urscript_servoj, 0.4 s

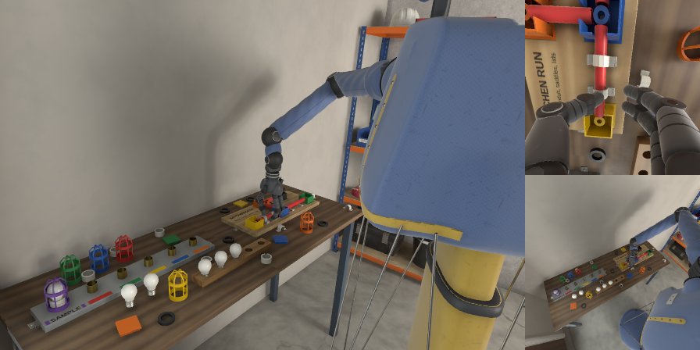R joints 79 70 -115 117 -59 -22 -21, 519 -467 66, 4 -3 -100, -89 45 -5, 31, tips 0 -26 174, 15 27 178, -15 27 178. Torso joints 911. Base. Camera 239 964 744, 21 -92 -32, -97 -23 5
servoj([1.3772, 1.2267, -2.0084, 2.0498, -1.0264, -0.3845, -0.3610])
rq_move(204)
set_thumb([0.000, -0.026, 0.174])
set_index([0.015, 0.027, 0.178])
set_middle([-0.015, 0.027, 0.178])
set_torso([0.911])
set_base([0.000, 0.000, 0.0000])

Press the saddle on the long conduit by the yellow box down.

servoj([1.3843, 1.2280, -2.0039, 2.0407, -1.0508, -0.3322, -0.4471])
rq_move(191)
set_thumb([0.000, -0.033, 0.180])
set_index([0.015, 0.028, 0.178])
set_torso([0.910])
set_base([0.000, 0.000, 0.0002])
